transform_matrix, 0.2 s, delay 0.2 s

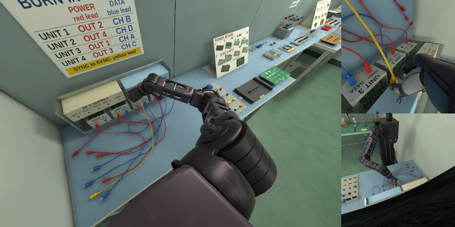R 565 -240 1032, 68 -29 -67, 16 95 -26, 2, tips 13 29 105, 14 49 106, 5 38 52, -9 36 47, -18 35 43. Base. Head -45 55. Camera 102 -54 1525, 40 -40 -82, -71 -71 0
matrix: -0.715 0.157 0.682 0.565 -0.070 0.953 -0.293 -0.240 -0.696 -0.257 -0.670 1.032; gripper: 0.002; thumb: 0.013 0.029 0.105; index: 0.014 0.049 0.106; middle: 0.005 0.038 0.052; ring: -0.009 0.036 0.047; little: -0.018 0.035 0.043
base: 0.000 0.000 0.000
head: -0.784 0.961

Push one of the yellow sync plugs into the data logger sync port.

matrix: -0.716 0.154 0.681 0.567 -0.073 0.954 -0.292 -0.241 -0.695 -0.258 -0.671 1.031; gripper: 0.000; thumb: 0.015 0.044 0.100; index: 0.016 0.033 0.100
head: -0.782 0.961
